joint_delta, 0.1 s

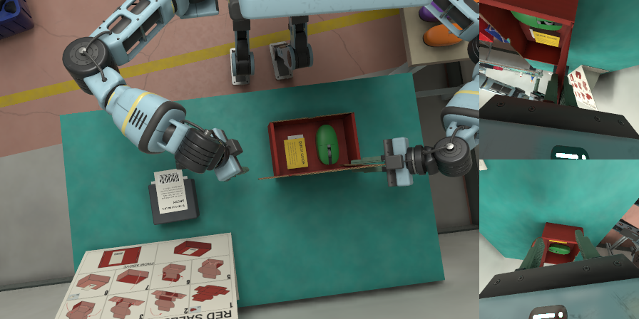R joints 145 49 -93 97 -63 81 -61, 541 -195 963, 5 38 -92, -93 -31 -18, 61. L joints 133 40 -89 80 -40 64 -60, 600 99 963, -4 -82 -57, 100 -4 0, 8. Torso joints 273. Base. Camera 603 -208 1869, -6 2 -100, 13 99 1

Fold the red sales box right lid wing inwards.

R495484498452517502563500 L500500499500499499501497 B500500500
